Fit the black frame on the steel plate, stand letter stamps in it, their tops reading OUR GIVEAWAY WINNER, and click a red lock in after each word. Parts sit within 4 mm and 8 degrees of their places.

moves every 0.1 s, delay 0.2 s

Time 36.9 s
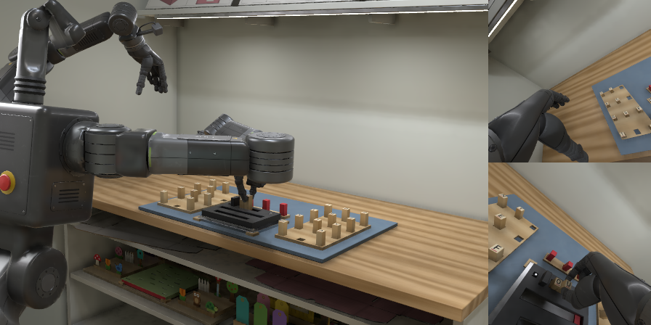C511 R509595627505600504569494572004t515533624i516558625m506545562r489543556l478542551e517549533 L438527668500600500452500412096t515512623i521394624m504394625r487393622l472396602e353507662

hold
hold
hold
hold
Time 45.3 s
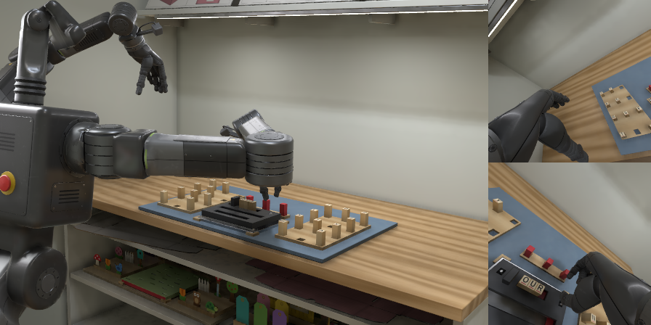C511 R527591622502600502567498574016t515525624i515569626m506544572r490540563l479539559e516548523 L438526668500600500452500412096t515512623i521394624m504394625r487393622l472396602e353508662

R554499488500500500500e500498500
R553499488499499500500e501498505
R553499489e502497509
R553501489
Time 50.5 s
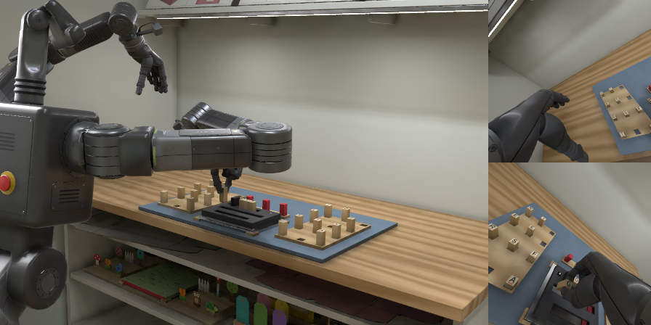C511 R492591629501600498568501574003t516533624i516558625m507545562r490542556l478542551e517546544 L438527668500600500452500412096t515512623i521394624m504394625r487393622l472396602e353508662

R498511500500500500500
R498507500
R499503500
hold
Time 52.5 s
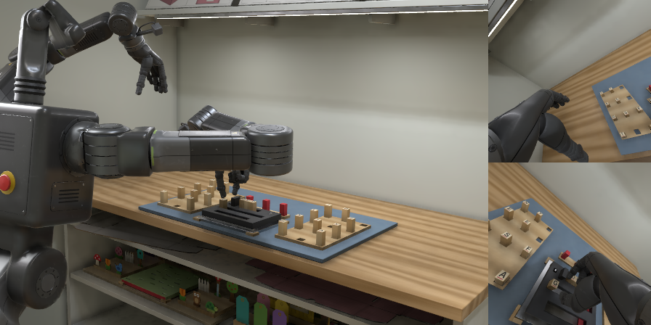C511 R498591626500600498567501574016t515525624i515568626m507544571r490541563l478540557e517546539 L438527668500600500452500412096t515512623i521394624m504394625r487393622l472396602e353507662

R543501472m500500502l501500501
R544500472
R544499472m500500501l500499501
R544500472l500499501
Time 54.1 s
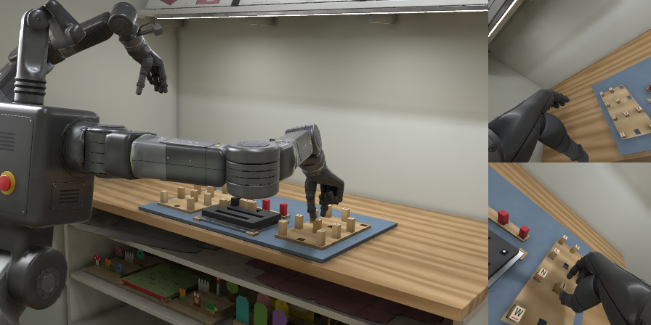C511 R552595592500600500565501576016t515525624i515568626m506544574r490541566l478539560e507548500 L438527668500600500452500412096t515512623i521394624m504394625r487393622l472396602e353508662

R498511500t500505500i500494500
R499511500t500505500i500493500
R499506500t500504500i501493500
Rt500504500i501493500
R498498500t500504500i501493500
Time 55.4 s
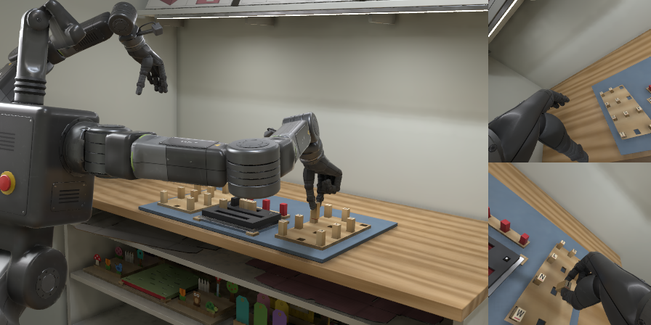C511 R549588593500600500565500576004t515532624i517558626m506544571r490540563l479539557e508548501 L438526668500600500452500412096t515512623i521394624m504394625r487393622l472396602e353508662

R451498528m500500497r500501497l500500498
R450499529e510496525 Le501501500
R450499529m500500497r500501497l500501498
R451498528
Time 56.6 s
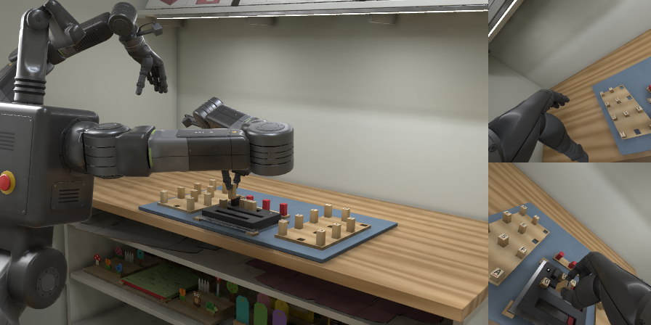C511 R498585624500600500565500576004t515532624i517558626m506545562r490542556l478541551e517545535 L438527668500600500452500412096t515512623i521394624m504394625r487393622l472396602e354508662

hold
R499507500499503500500
R499515500499505500500
R499519500499504500500
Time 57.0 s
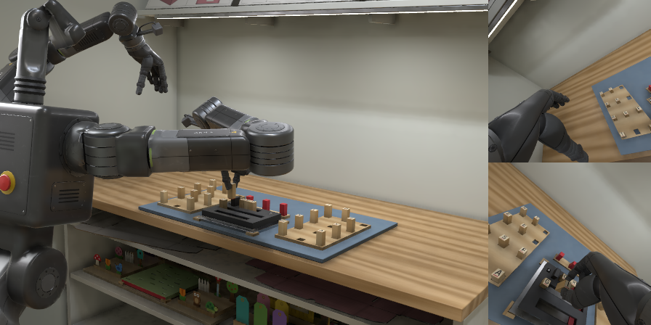C511 R498585624500600500565500576005t515532624i517558626m506545562r490543556l478541551e517545534 L438526668500600500452500412096t515512623i521394624m504394625r487393622l472396602e354508662

R499518499
R499516499
R499514499
R499511500
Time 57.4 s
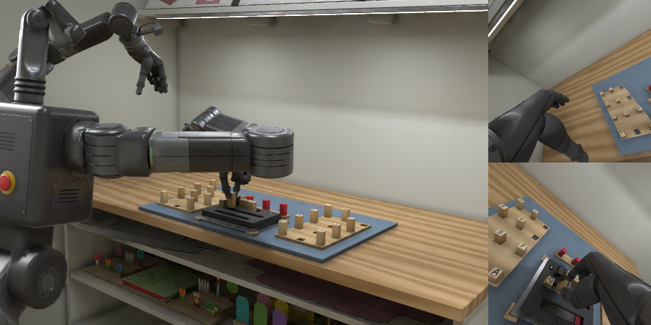C511 R498592624500600499569501573005t515532624i517558626m506545562r490543556l478541551e517547536 L438527668500600500452500412096t515512623i521394624m504394625r487393622l472396602e353508662

R499508500
R499504500
hold
hold
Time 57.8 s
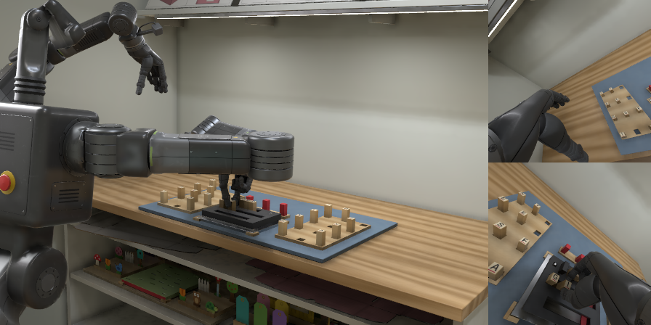C511 R498598624500600499569501573005t515532624i517558626m506545562r490543556l478541551e517549536 L438527668500600500452500412096t515512623i521394624m504394625r487393622l472396602e354508662

hold
R499499500t501506498i500494498
Rt500501500i500500501
Rt500499500i500501500
R498499499t500498500i500501499
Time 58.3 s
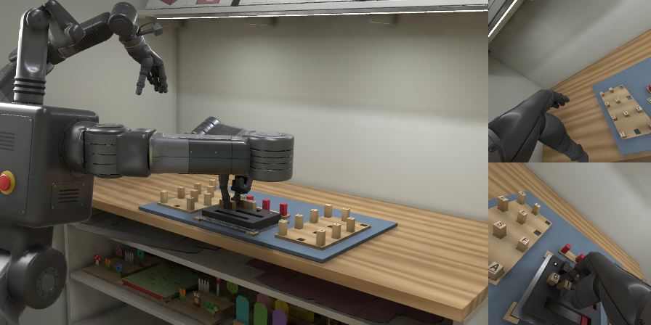C511 R498598624500600499569501573005t515531624i516558626m506545562r490543556l478541551e517549536 L438527668500600500452500412096t515512623i521394624m504394625r487393622l472396602e354508662

R498498499t500498500i500502499
R497496498t500498500i500503500
R497491498t500493500i499509500m500499504r500500503l500500502
R498487497t500496500r500499503l500499503
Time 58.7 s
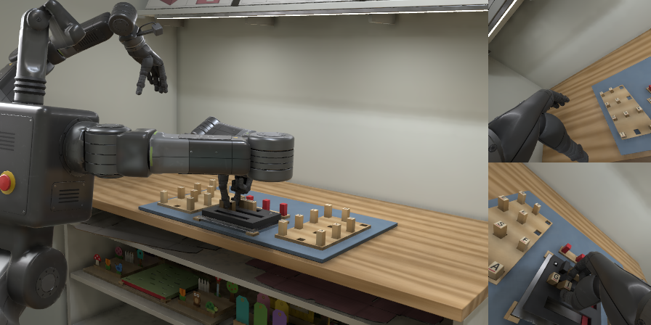C511 R498598624500600499569501573009t515529625i516560626m506545562r490543556l478541551e517549536 L438527668500600500452500412096t515512623i521394624m504394625r487393622l472396602e354508662

R503484496m500499508r500498507l501498506
R509483493t500501500m500500505r500500504l500499504
R523488485500499499500m500500503r500500503l500500503
R534494477m500500502r500500502l500500502
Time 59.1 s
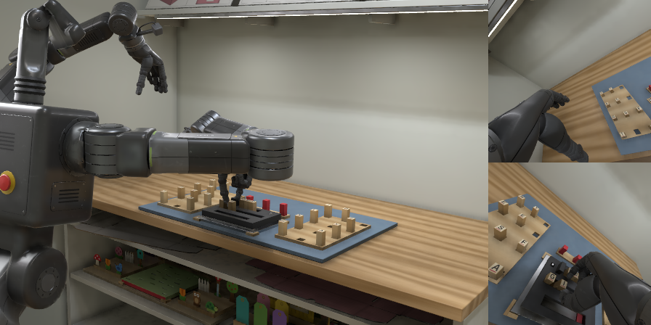C511 R499593623500600499569501573017t515524625i515569626m506543569r490541561l478540556e517548535 L438527668500600500452500412096t515512623i521394624m504394625r487393622l472396602e354508662

R543498472500499500500m500500502
R546499470m500500502r500500502
R548500469501499500500m500500502r500500502l501500501
R547501469m500500502
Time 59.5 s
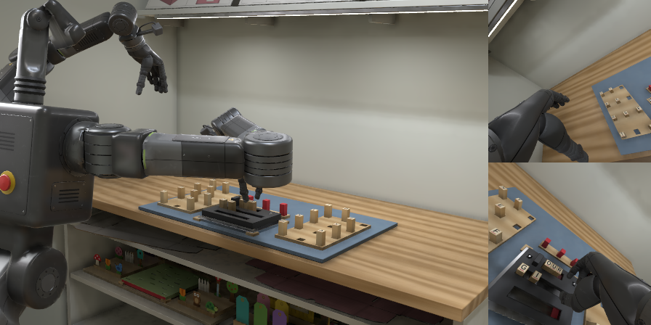C511 R514591614500600499568501573016t515525625i515569626m506543572r490541564l478540558e515548521 L438526668500600500452500412096t515512623i521394624m504394625r487393622l472396602e354508662

R547500470500499500500r500499501
R547500470500499500500l500500501
R547500469500499499500
R548500469500499499500
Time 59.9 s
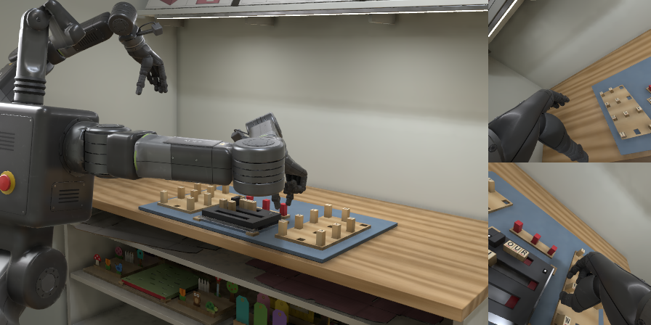C511 R533592601499600499567501575016t515525625i515569626m506543574r490540566l479540559e510548506 L438526668500600500452500412096t515512623i521394624m504394625r487393622l472396602e353508662

R547500470
R546501471500499500500
R536504476e498503495
R524507483500499499500e499503497
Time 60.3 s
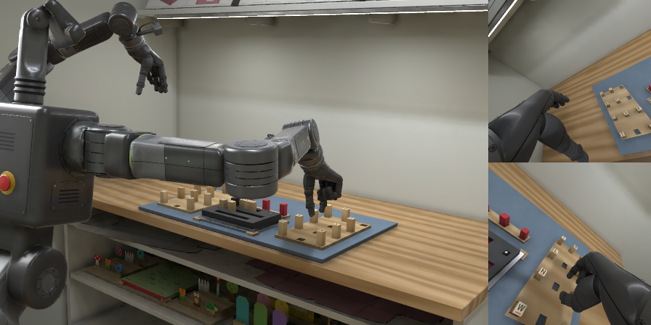C511 R553592589500600499566501575016t515525625i515569626m506543574r490540566l479539560e507548499 L438527668500600500452500412096t515512623i521394624m504394625r487393622l472396602e353508662

R511506491e500502498
Re501500499
hold
R499498500
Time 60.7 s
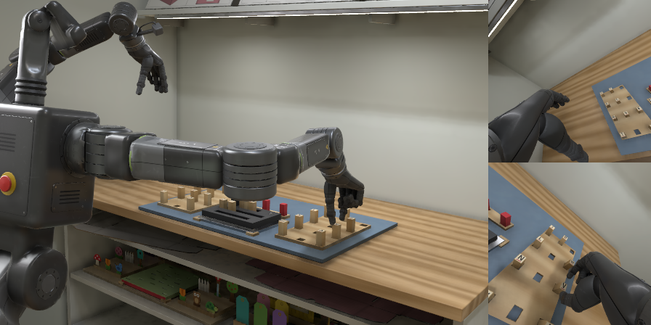C511 R562595583500600500565500576016t515525625i515569626m506543574r490540566l479539560e506549497 L438526668500600500452500412096t515512623i521394624m504394625r487393622l472396602e353508662

hold
R499502501t500506500i500494500
R498509501
R498512500t500505500i500494500
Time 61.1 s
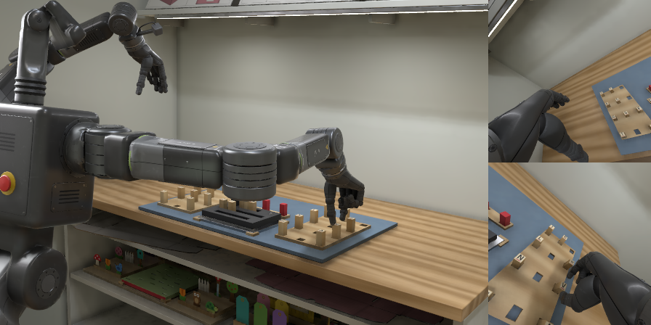C511 R563595583500600500565500576016t515525625i515569626m506543574r490540566l479539560e506549497 L438527668500600500452500412096t515512623i521394624m504394625r487393622l472396602e353508662

R499508499t500505500i500494500
R499503499t500505500i501494500
Rt500505500i501493500
R498496500t500504498i500495498
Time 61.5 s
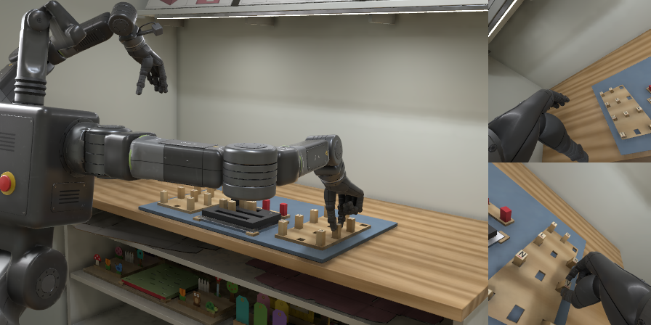C511 R562599583500600500565500576005t515532625i515561626m506543574r490540566l479539560e506549498 L438527668500600500452500412096t515512623i521394624m504394625r487393622l472396602e353508662

R499489500t501508497i501491496m500500498r500500498l500500498
R498479501t501513495i502488495m500500497r500500497l501500497
R498469501i502489496m500500497r500500497
R488467506m500500497r500500497l501501497
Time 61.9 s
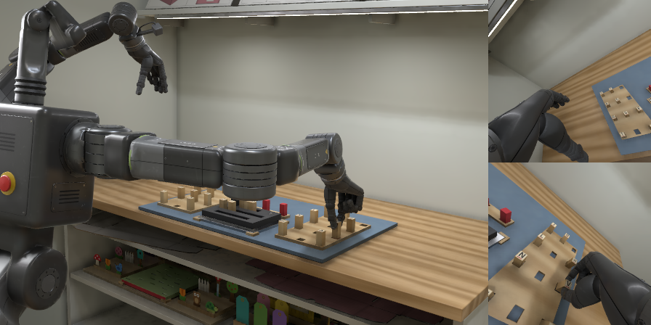C511 R562597583500600499565500576004t515533624i516559625m506544573r490540565l478540559e506549497 L438527668500600500452500412096t515512623i521394624m504394625r487393622l472396602e353508662

R474473515t502511497m500500497r500500497
R461482523m500500497r500500497l500500498
R455491527m500500497r500500497l500500498
R453497528
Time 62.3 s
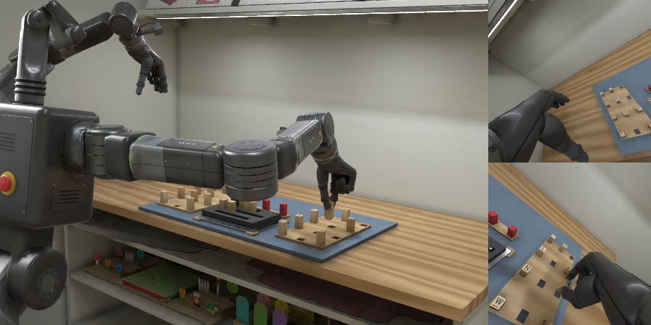C511 R556586587500600500565500576003t515533624i516559625m507544569r490540561l479540555e506548498 L438526668500600500452500412096t515512623i521394624m504394625r487393622l472396602e353508662

R452499529t501512497m500500497r500501498l500501498
R453499529
R452499529m500500497r500501498l500501498
R453499528500501501500e511497525
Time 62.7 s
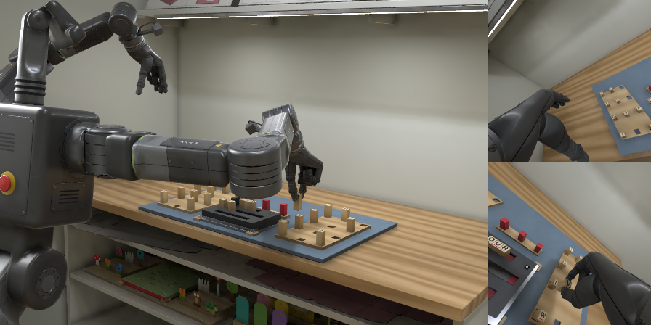C511 R537585599501600500565500576003t515533624i516559625m507544565r490541558l479541553e509548502 L438527668500600500452500412096t515512623i521394624m504394625r487393622l472396602e353508662

R453499528e511496529
R453498528m500501499r499502499e511494534
R454500527e510496537
R459499525e508496537
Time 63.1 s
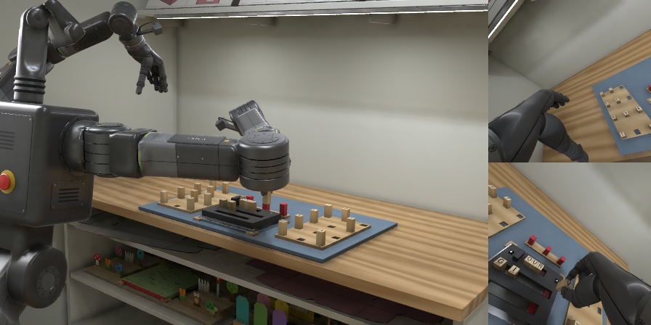C511 R518585611500600500566500575003t515534624i516559625m507544563r490541556l478542551e513547513 L438526668500600500452500412096t515512623i521394624m504394625r487393622l472396602e353507662

R466499520
R476498513
R488498506
hold
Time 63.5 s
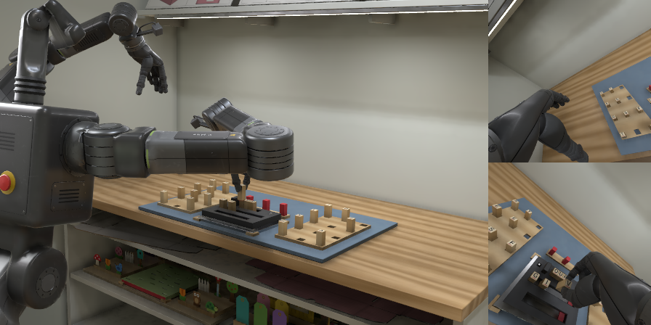C511 R503585620500600500566500575003t515534624i516559625m507545563r490543556l478542551e516546527 L438527669500600500452500412096t515512623i521394624m504394625r487393622l472396602e353508662

hold
hold
R499507500499502500500
R498515499498504500500
